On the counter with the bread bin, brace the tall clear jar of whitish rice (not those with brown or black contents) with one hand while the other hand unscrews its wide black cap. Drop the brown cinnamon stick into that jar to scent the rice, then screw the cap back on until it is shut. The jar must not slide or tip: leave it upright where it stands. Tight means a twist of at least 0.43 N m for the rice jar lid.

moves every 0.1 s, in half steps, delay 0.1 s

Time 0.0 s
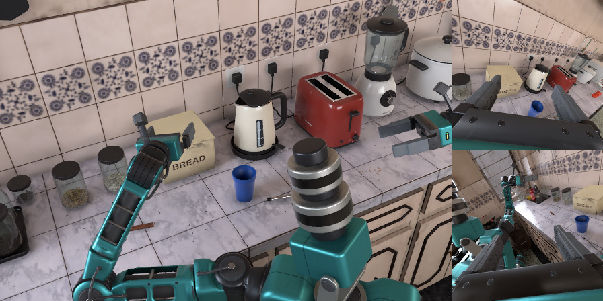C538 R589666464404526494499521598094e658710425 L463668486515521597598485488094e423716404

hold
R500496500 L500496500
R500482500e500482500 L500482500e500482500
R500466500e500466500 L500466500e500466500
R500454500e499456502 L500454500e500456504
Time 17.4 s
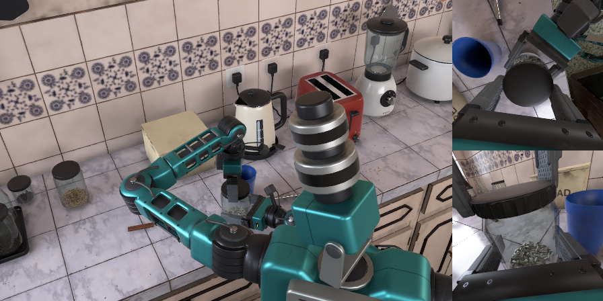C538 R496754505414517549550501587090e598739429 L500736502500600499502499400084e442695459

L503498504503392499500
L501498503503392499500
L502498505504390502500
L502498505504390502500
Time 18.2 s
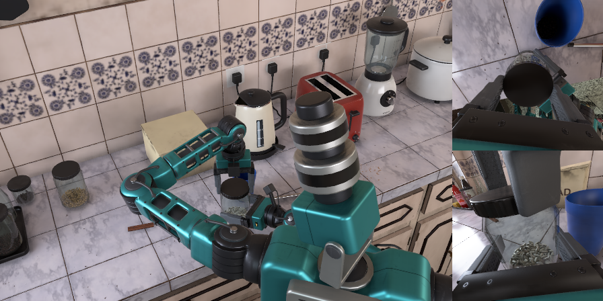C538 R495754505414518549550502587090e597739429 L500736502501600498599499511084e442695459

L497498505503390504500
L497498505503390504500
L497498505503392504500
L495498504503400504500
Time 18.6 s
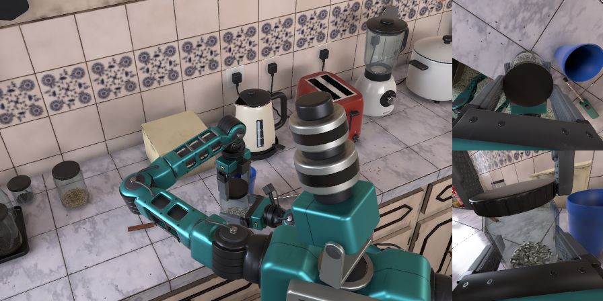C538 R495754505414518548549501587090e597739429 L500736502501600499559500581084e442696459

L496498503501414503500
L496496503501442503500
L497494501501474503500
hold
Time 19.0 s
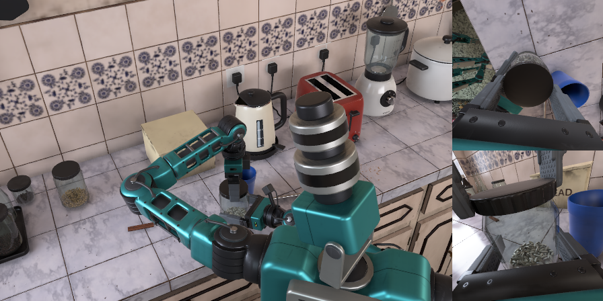C538 R495754505414518548549501587090e597739429 L500735502501600500504500600084e443696459

L497496501
hold
hold
hold
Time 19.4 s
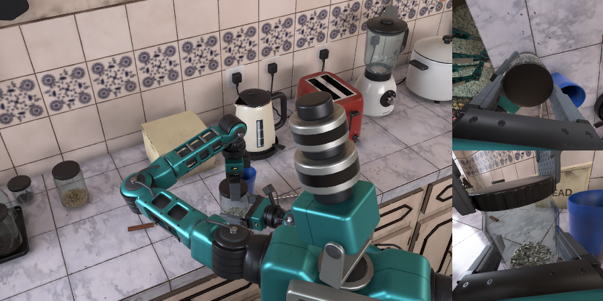C538 R495754504414518549549500587090e597739429 L500735502500600500497500600084e443696459

L500496500
L498490499
L494482499e498488499
L485478499
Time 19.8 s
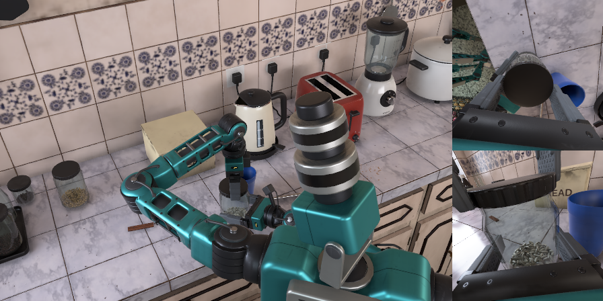C538 R495754504414518548549500587090e597739429 L500734502500600500497500600084e443696459

L463480497
L437484492
L412490488
L398500487
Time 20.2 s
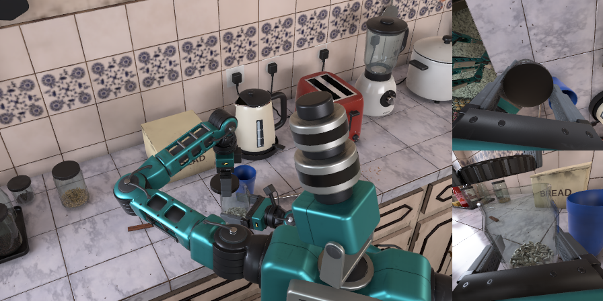C538 R495754504414517549549501587090e598739429 L492729502500600500497500600084e438693454

L398512487
L409526488
L432552492
L455578495
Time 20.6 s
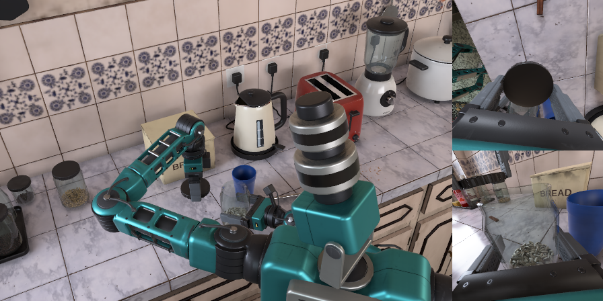C538 R495754504414517549549500587090e598739429 L470732499500600500498500600084e429691439

L474598498
L485604499
L493598501
L497584501
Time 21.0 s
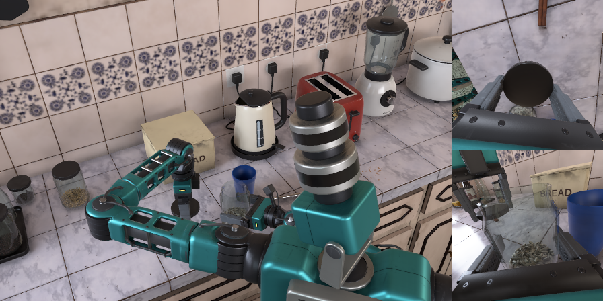C538 R495754504414517549549500587090e598739429 L463749498500600500498500600084e427691434

L500560500
L501538498
L501522498
L500510500
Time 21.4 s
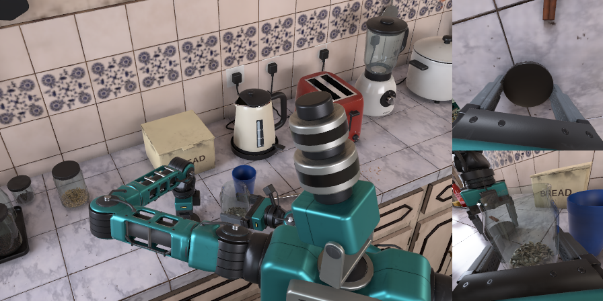C538 R495754504414517549549500587090e598739429 L463767498500600500498500600084e428692436

hold
L500500500500500500510
hold
hold
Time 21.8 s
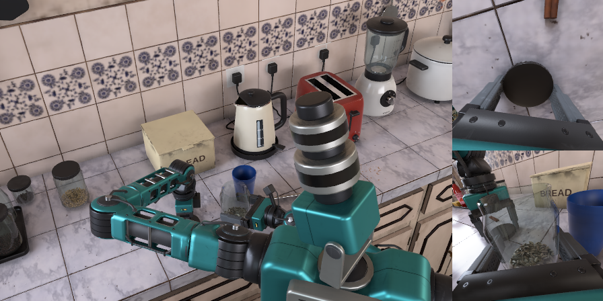C538 R495754504414517549549500587090e597739429 L463768498500600500497500600084e428693436

hold
hold
hold
L500492500
L498482499
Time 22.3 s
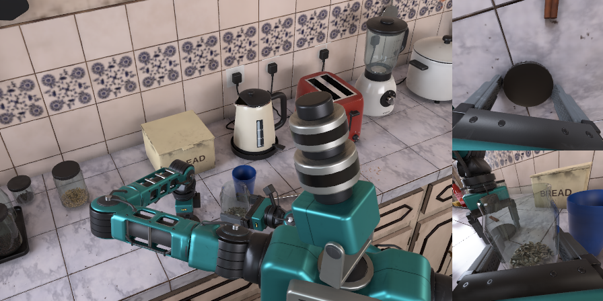C538 R495754504414517549549500587090e597739429 L463768498500600500497500600094e428693436

L491464500499498506500
L477450501497494514500
L451446504496488529500
L425448506493484544460
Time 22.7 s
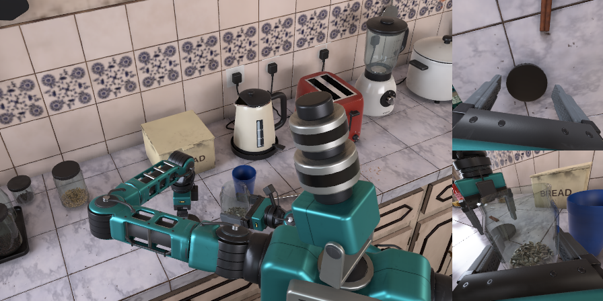C538 R495754504414517549549500587090e597739429 L459759498492600499494501600094e428692435

L409468506493482553460
L403490508494482554460
L425504506495486540460
L453508503498492526466
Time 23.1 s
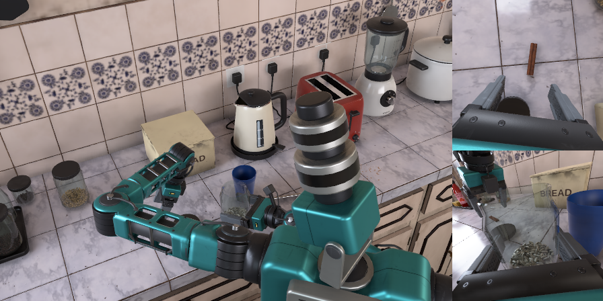C538 R495754504414517549549500587090e597739429 L439753500457590491481501598076e430693439

L477506501
L493502501500500504500
hold
hold
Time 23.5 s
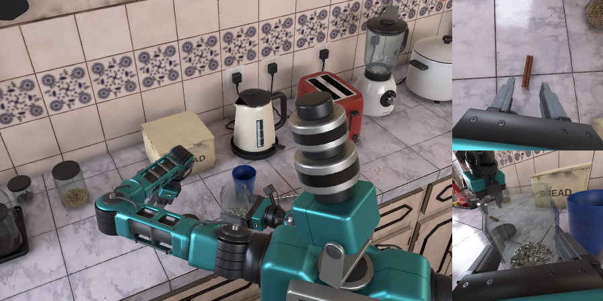C538 R495754504414517549549500587090e597739429 L435754500450586489478500598047e430694441

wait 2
L496506498500500500487
L490512497
L482522495
L477532492
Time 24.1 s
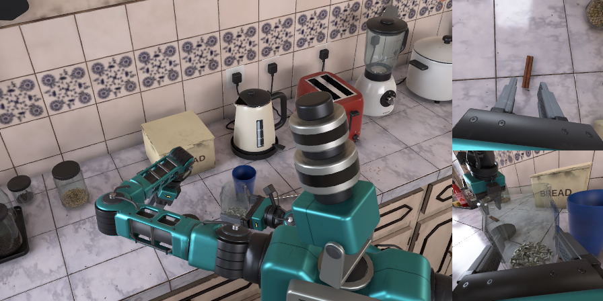C538 R495754504414517549549500587090e597739429 L434755500450586489479500598040e430695441

L476534494
L478534495
L482530495
L487522495
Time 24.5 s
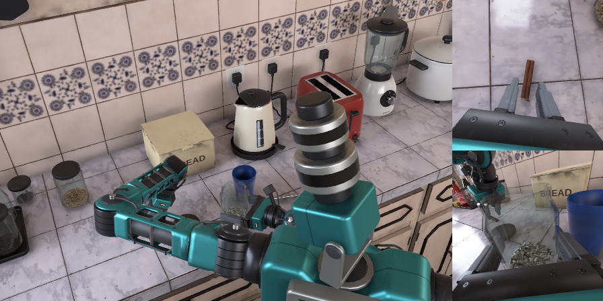C538 R495754504414517549549500587090e598739429 L429763499450586489478500598034e430695439

L494512499
L497506501
L500504500
hold
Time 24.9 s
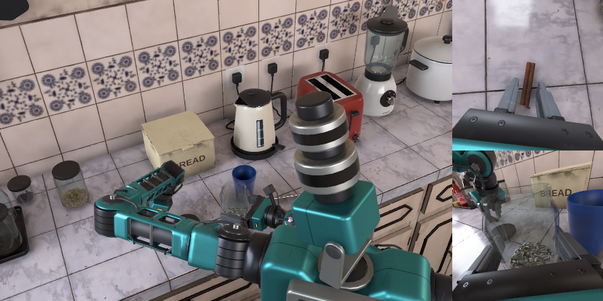C538 R495754504414517549549500587090e598739429 L427766498450586489478500598034e430695439

hold
L500500500500500500479
hold
hold
hold
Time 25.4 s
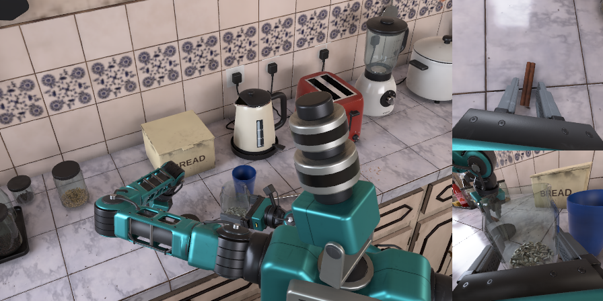C538 R495754504414517549549500587090e597739429 L427767498450586489478500598033e430695439

hold
hold
hold
L500500500500500500495
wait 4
L500490500
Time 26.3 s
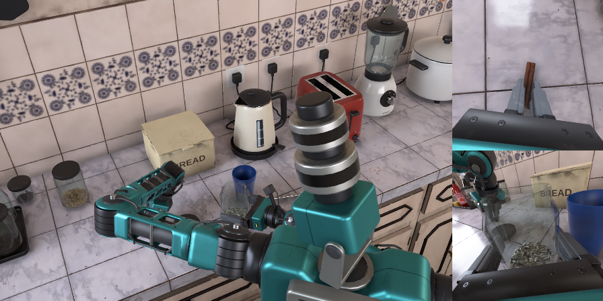C538 R495754504414517549549500587090e597739429 L427767498450586489478500598016e430695439

L503478499501500498500
L516460499502500492500
L533442502502500488500
L555430502504498480500
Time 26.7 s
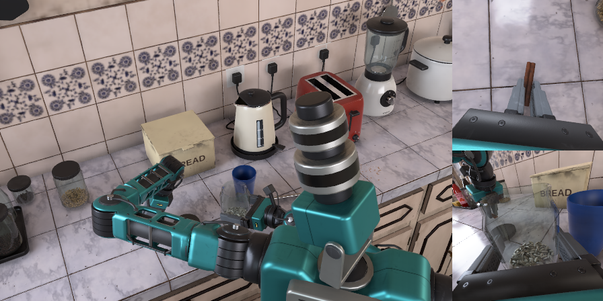C538 R495754504414517549549500587090e597739429 L430760498453588490479500598016e429694438

L577426504506498471500
L585422506506500467500
L588422505506500467500
L590422504506500467500
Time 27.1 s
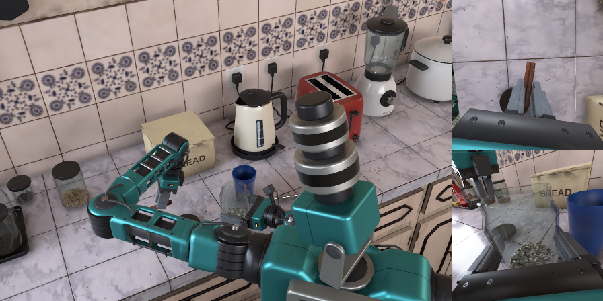C538 R495754504414517549549500587090e597739429 L446743499473596494478500598016e428691436

L592422505506500467500
L594424506507500465500
L594432506507500465500
L603452506506500467500e512496524
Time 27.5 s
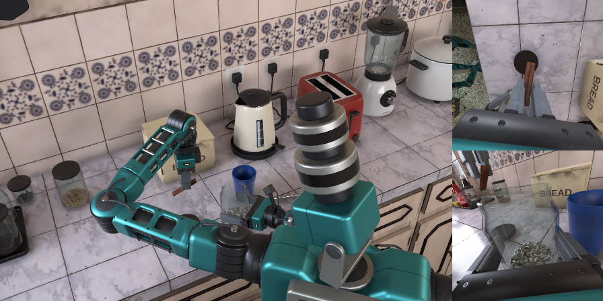C538 R495754504414517549549500587090e597739429 L467726500498600500478500598016e430691440

Re501496503 L612470507508500468500e512494524
L612486507508500468500
L605494506507500470500
L579500505505500478500
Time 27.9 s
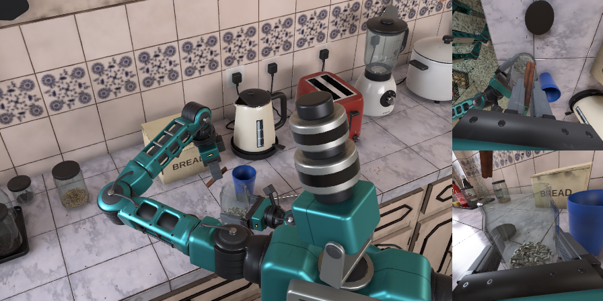C538 R495754504414517549549500587090e598739429 L488720501519598505478500598016e433691446

L548500503503500486500
L522500500
hold
hold
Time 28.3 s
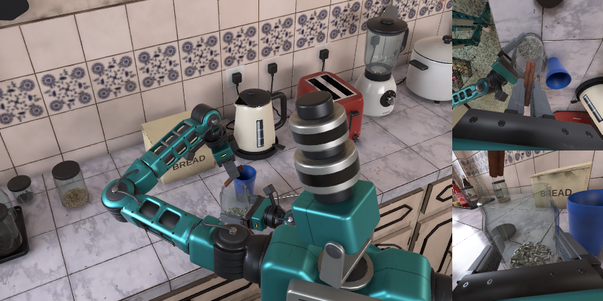C538 R495754504414517549549501587090e598739429 L500720502530595507478500598016e434692448

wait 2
L500510500
L500522500
L500540500
L502554501501500498500
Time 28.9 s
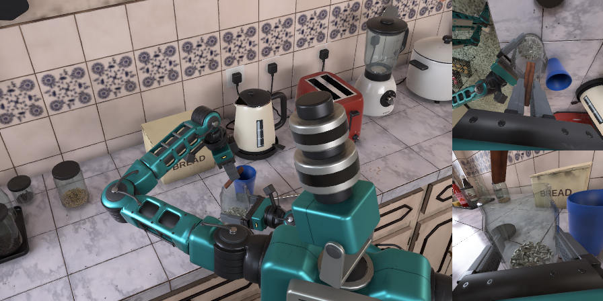C538 R495754504414517549549501587090e598739429 L500722502530595507478500598016e434692448

L502558501
L500556500
L498542499
L498526499
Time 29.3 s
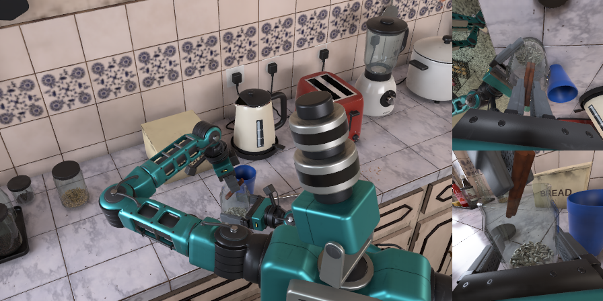C538 R495754504414517548549501587090e598739429 L500735502531595507478500598016e433693446

L500512500
L500504500500500500510
hold
hold
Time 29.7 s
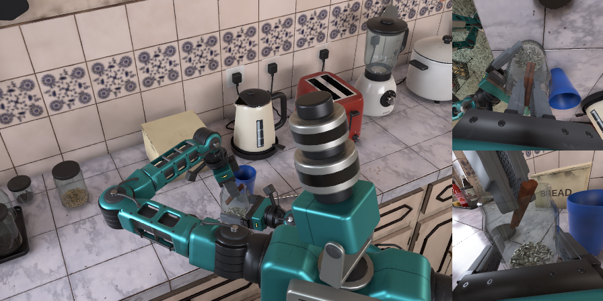C538 R495754504414517549549501587090e598739429 L500738502531595507478500598016e432694445

hold
hold
hold
hold
